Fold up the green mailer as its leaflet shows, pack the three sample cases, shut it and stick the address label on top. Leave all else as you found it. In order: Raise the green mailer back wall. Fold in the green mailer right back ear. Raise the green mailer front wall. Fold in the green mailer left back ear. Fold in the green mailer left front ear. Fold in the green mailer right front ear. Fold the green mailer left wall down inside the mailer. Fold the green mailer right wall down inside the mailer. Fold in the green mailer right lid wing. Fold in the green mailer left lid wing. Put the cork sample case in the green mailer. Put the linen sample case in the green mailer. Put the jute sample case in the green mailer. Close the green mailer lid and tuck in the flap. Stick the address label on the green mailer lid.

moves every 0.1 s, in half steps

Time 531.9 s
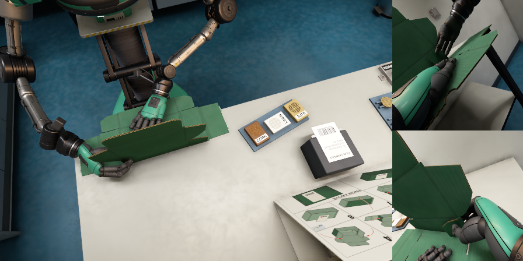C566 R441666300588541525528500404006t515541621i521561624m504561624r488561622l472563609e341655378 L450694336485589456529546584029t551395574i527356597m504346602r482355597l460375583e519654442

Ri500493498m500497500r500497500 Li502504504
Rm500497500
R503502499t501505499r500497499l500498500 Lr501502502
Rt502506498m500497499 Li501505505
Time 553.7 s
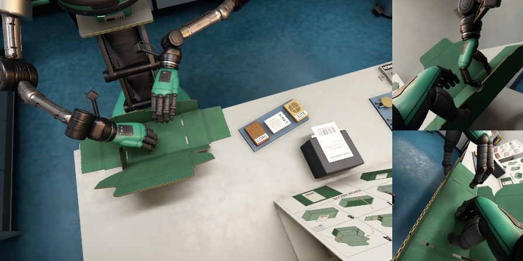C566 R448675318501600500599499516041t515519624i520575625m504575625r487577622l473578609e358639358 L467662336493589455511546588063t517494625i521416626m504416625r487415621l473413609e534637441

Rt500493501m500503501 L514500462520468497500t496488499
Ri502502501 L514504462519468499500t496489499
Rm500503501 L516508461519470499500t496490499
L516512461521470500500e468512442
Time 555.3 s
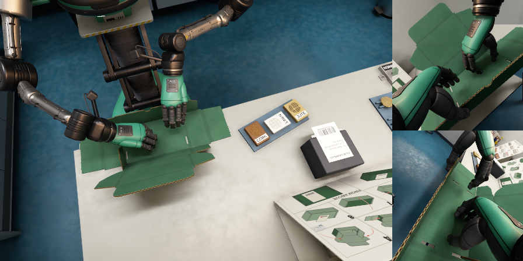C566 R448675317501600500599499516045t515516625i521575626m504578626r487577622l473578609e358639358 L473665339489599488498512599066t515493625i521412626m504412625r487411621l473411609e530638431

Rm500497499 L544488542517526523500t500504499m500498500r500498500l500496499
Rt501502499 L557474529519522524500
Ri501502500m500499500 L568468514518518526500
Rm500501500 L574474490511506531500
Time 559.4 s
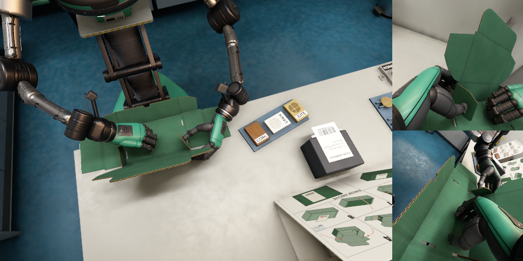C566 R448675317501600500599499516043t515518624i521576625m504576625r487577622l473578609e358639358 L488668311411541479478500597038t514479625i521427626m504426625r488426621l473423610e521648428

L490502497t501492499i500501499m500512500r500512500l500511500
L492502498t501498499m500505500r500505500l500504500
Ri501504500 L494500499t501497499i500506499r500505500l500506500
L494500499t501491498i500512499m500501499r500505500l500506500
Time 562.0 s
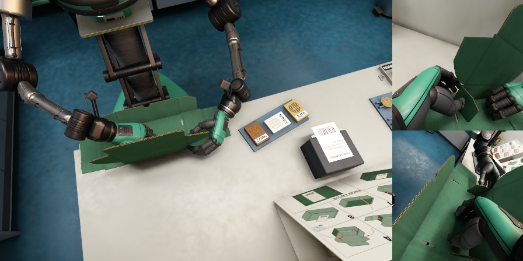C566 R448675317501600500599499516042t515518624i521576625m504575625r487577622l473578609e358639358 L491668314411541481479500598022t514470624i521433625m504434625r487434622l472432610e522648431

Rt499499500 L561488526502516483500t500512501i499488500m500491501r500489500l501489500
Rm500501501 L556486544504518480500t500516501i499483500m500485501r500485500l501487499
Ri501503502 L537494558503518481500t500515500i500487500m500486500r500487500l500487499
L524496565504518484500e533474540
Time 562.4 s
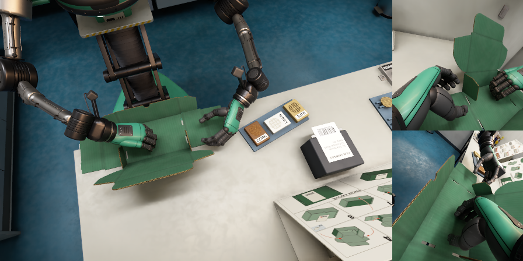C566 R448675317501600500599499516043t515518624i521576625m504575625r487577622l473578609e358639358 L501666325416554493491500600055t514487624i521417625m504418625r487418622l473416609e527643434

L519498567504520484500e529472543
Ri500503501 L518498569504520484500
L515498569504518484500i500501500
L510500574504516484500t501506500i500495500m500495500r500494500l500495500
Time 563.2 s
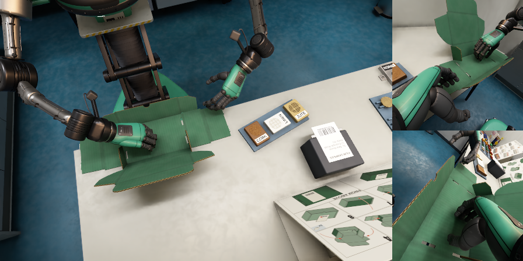C566 R448675318501600500599499516043t515518624i521576625m504576625r487577622l473578609e358639358 L505666360428569511511495599070t515496624i521410625m504410625r487409622l473412609e538628459

L489506551503502499500e514444542
L493504535503502499500e511448526
Rm501500501 L495504531e510444519
L494504533e508446515
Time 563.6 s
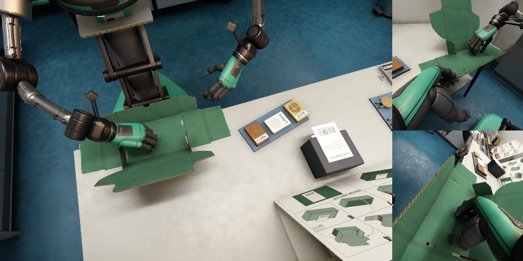C566 R448675317501600500599499516043t515518624i521576625m504576625r487577622l473578609e358639358 L503667368429569513512494599070t515496624i521410625m504410625r487409622l473412609e541615466

Rt499500500 L491504534502502501500e501466523
L477504531503504499500e494496528
L462506529e488516530
Rt499500501 L448504508
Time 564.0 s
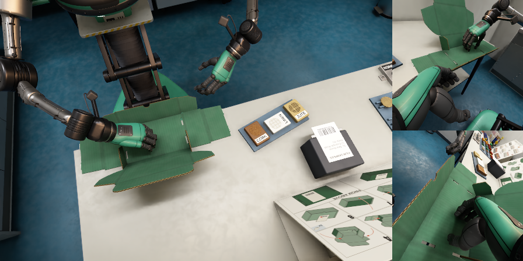C566 R448675317501600500599499516043t515518624i521576625m504576625r487577622l473578609e358639358 L497668375429569514513493599071t515496624i521410625m504410625r487409622l473412609e540613472

L442502485i500501500m500501500r500501500l499497499e512468473
Ri501503501 L461502470501496498500e514474466
L487502466501492498500
Rt499499500 L500502462500490500500
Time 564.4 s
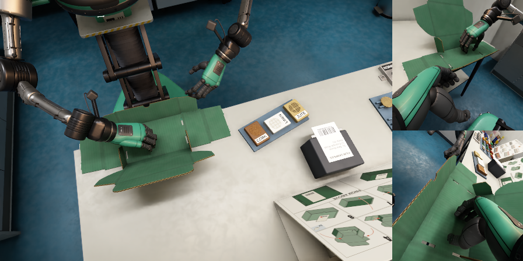C566 R448675317500600500599500516043t515518625i521576625m504576625r487577622l473578609e358639358 L490668369429570512510493599070t515496624i521411625m504411625r487410622l473411609e542610467

L505502453500486500500
L509504446500484500500m500499500
Ri500503501 L509502441500484500500
L506502442500486500500t500498500i500501500m501500500r500501500l500498500
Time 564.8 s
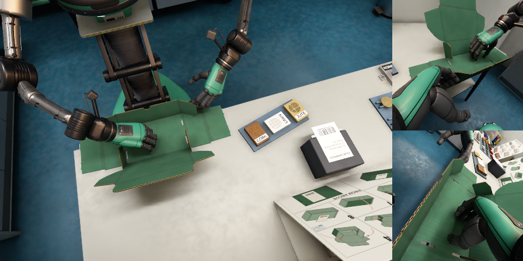C566 R448675318501600500599499516043t515518625i521576625m504575625r487577622l473578609e358639358 L491668358428569505500493600069t515496624i521412625m504411625r487410622l473411609e540622463

Rt499499499 L496502444500490500500
Rm500501500 L484502446500494500500t500496500i500503500m500502500r500502500l500501500
L474502455t500493500i500506500m500505500r500505500l500505500
Ri501503501 L472502464l500506500
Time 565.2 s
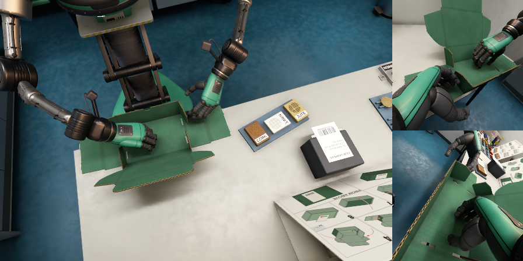C566 R448675318501600500599499516044t514517624i521576625m504576625r487577622l473578609e358639358 L487668348428569502496493600058t516490624i521419625m504415625r487414622l473414609e537631455

Rt501501500 L471502478m500505500r500505500
L472502485t500497500i500501500m500501500r500504500
L474502489t500492500i500503500m500502500
L473504490t500489500i500507500m500502500r500507500l500506500
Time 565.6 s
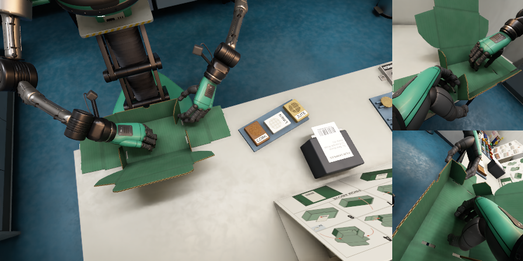C566 R448675318501600500599499516043t515518624i521576625m504576625r487577622l473578609e358639358 L481669345428569502496493600049t516484624i520422625m504418625r487419622l473417609e535635451

L480502491t500485498i500509499m500505499r500507500l500507500
L489502492t501486498i500509499m500506499r500507500l500507500
L492500494t501486497i500509499m500506499r500505500l500505500
L493500492t501489498i500507500m500506500r500505500l500505500
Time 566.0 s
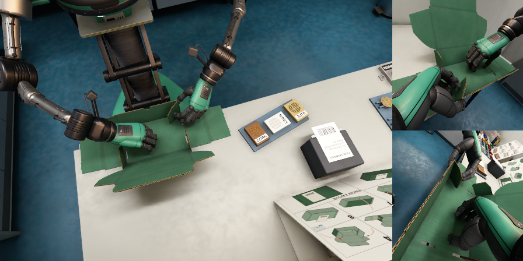C566 R448675318501600500599499516043t515518624i521575625m504576625r487577622l473578609e358639358 L479669344428569502496493600030t515472623i520431624m504424624r487426622l473425609e535636449

L493500492t501490498i500507499m500505500r500506500l500505500
L495500493t501491498i500506499m500505500r500505500l500505500
L495500493t501491498i500506499m500505500r500505500l500505500
L493498492t502491498i500505499r500504500l500504500
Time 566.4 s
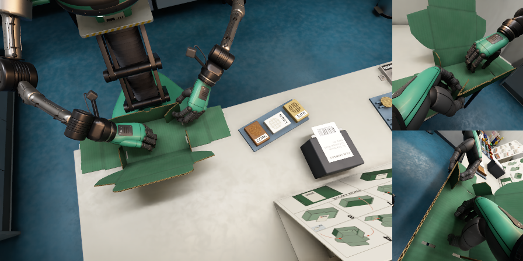C566 R448675318501600500599499516043t515518624i521575625m504576625r487577622l473578609e358639358 L477669343428569502496493600017t515467622i520438624m504431624r487434622l473432609e534637448

Ri501504501 L493498492t502491498i500505499m500503499r500504500l500503500
L493500492t502491498m500503500r500503500l500503500
L493500492i500504500m500503500r500503500l500503500
L493500492t501492498i500504500
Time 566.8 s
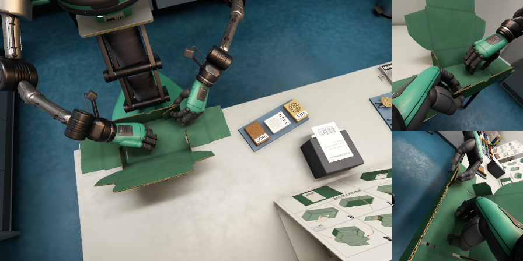C566 R448675318501600500599499516043t515518624i521576625m504576625r487577622l473578609e358639358 L476668342428569502496493600010t515463622i520442624m505435624r487438622l473436609e534637447

L493500492t501491498i500504500m500503500r500503500l500503500
L495500493t501491497i500504499l500503500
Lt502490497i500504499m500503500r500503500l500503500
L496502495i500505499l500502500
Lm500502500r500502500
Lt502489497i500506499l500502500
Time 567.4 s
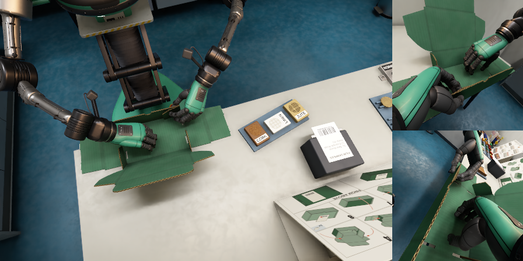C566 R448675318501600500599499516043t515518624i521575625m504576625r487577622l473578609e358639358 L475668342428569502496493600007t515463622i520443624m505438624r487442622l472440609e533638446

Lt502488496m500502499r500502500
hold
L496502495501500498500t501490497i500505498m500501500l500501500
L494500494502502488500t501496499i500502499r500499500
Rm499500500 L492498494503504477500t500501500i500499500m500498501l500499500
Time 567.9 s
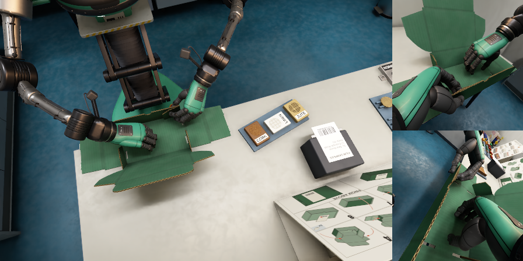C566 R448675318501600500599499516043t515518624i521575625m504576625r487577622l473578609e358639358 L475668341432573503496493600007t515464623i520444624m505440624r487443622l472442609e533638445

Ri502505501 L490498493504504471500i500498500m500497500r500497500l500497500
L492498494504504471500t500501499i500498500m500497500r500497500l500497500
L496498495505504469500t501500499i500497500m500497500r500497500l500497500
Ri501504501m501500500 L497498494505506469500t501503499i500493500m500495500r500494500l500494500
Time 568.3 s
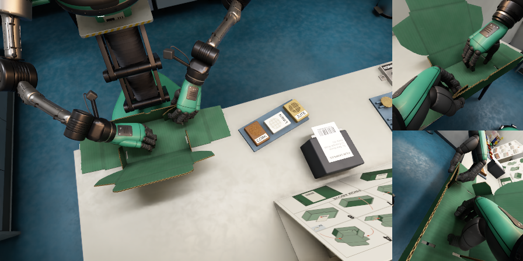C566 R448675317501600500599499516043t515518624i521576625m503576625r487577622l473578609e358639358 L474668341450586507498490599016t515469623i520440625m505436624r487440622l472438609e533636439

L495498493505506469500t501509501i500486501m500491501r500487500l500490500
L495498493504504471500t500505501i501491501m500498501r500494500l500494500
L497498494505504473500t500509501i501489500m500495501r500493500l500492500
L497498494506504476500t500513500i501486499m500491500r500491500l501490500
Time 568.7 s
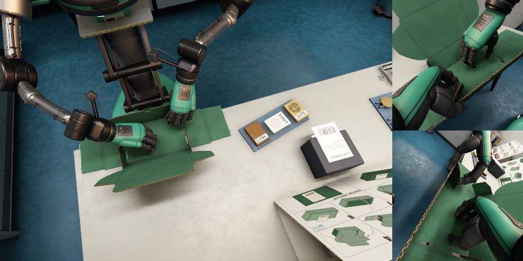C566 R448675317501600500599499516043t515518624i521576625m504576625r487577622l473578609e358639358 L474668340469594512499487599037t515480624i521426625m504430625r487429622l472428609e532636432

L495500493506506480500t500519499i501480498m500485500r500487500l501487500
L495500493509506484500t501519498i500489500m500487500r500487500l500486500
Ri501503501 L496500491509506484500t501514498i500498501r500491500
L496502491509506484500t500500501
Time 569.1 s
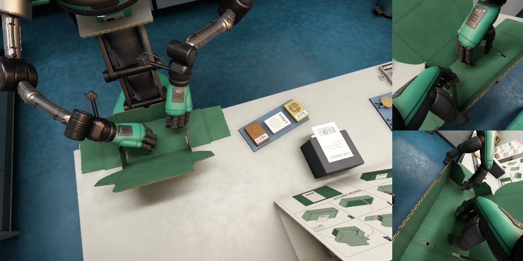C566 R448675317501600500599499516043t515518624i521576625m504576625r487577622l473578609e358639358 L473667339482597518501482598072t516501623i521412625m504415625r487414622l472412609e529635424

Ri500503501 L496502491509506484500t499493501
L496502491508506486500t499491502i500504500m500502500r500505500l500506500
L496502491508506486500t500486501i500506500m500504500r500506500
L496502491509506484500t501485501i500507500m500504500
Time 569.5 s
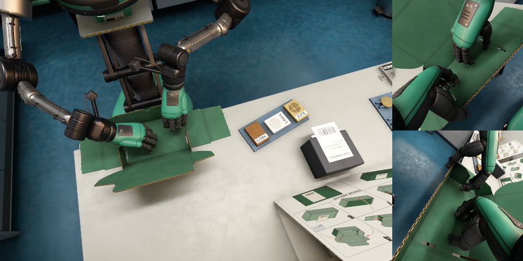C566 R448675318501600500599499516043t515518624i521576625m504576625r487577622l473578609e358639358 L472668338493597524503476597058t515490625i521418625m504417625r487418622l472417609e526635418

L496502491509506484500t501492500i500501500m500499500r500498500l500497500
L496504491509504487500t500508500i500490500m500490500r500489500l500491499
L498506490511504492500t500518499i500483500m500485500r500484500l501489498
Ri501504501 L498506490513504498500t500517499i500486500m500487500r500487499l500489496
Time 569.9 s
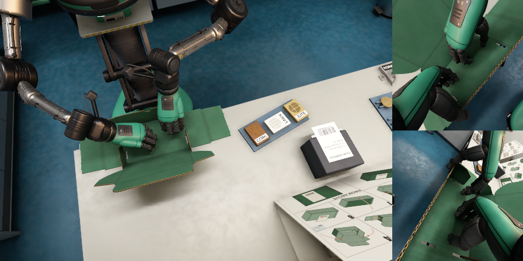C566 R448675318501600500599499516043t515518624i521576625m504576625r487577622l473578609e358639358 L472668337502595530504470595072t515495625i521409626m504409625r487408622l472408608e523633412

L500506491513504498500t500513499
L498506492513506498500t499507499
L498506492514506499500
L498508492514504499500
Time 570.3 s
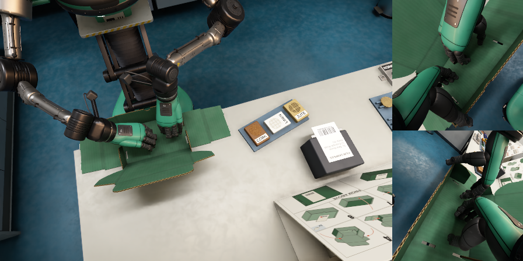C566 R448675318501600500599499516043t515518624i521576625m504576625r487577622l473578609e358639358 L471669336505591540507460591093t515510623i521402626m504402625r487402621l473405607e520633407

L499508493513504498500t499499500
L500506491512504499500t499497501
L499508493512504499500t500496501
L499512493507502499500t500495502
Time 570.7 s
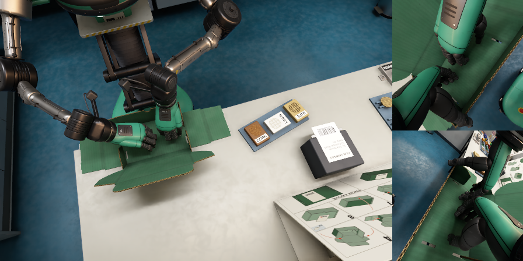C566 R448675318501600500599499516043t515518624i521576625m504576625r487577622l473578609e358639358 L471670335506588546509453588092t514509623i521403626m504402625r487402621l473405607e517632403

L500516496t500494502i500499500
L501522498503500499500t500493501e500500500
Ri502503500 L502526501t501493502i500499500m500501500r500504500l500499500
L502530501t501490502i501501500m500502500r500506500l500501501
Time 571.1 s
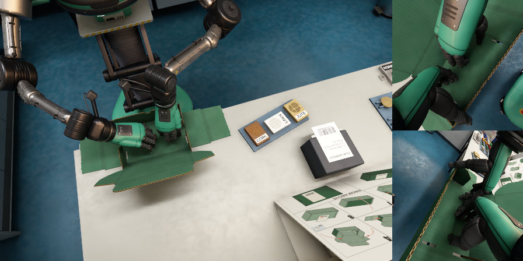C566 R448675318501600500599499516043t515518624i521577625m504576625r487577622l473578609e358639358 L471670334507589545509454588087t514508624i520407626m504404625r487404621l473405607e517631403

L503530504t501487502i501502500m500502500
Lt501491502i501499500m499500500
Ri502502501 Lm500499500
Rt500500501 Lt500495501i501497500
R497522501t500498501i502504502m499502501r500502500l500503500 Lt500496501i501496500m500498500
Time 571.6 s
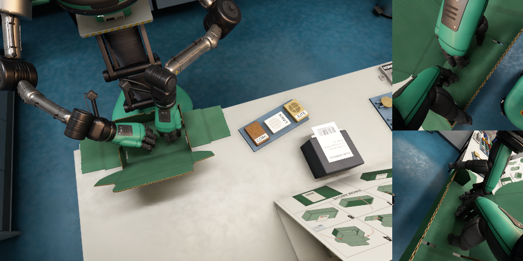C566 R448675318501600499599499516043t515518624i521577625m504576625r487577622l473578609e358639358 L471671334506589545509455589085t515506624i520408626m504405625r487407621l473408608e517631403

R495502497t499497501 Lt500497501
R492478494502500505500 Lt500498500i501495499
R491446488503504504500t500499500i501503500m500501500 Lt501497501
R488418484502506501500t500503499i499496499m500497499r500498500l500499500 Lt501495501i501495499
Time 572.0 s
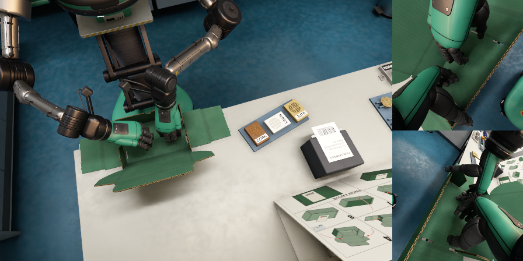C566 R446670317499600501599501515049t515515625i523581627m503578626r487578622l472580609e357637357 L471671334506589545509455589086t515508624i520409626m504405625r487407621l473408608e517631403

R481412485505508498500t501507499i498493499m501498499r500497500l500497500e487464482
R474422486510512498500t500502500i499498500m500498500r500498500l500499500 Lt500496501
R465446486514520499500t500502500i499498499m500499500r500499500l500498500 Li501494500
R459472487519528499500t500499500
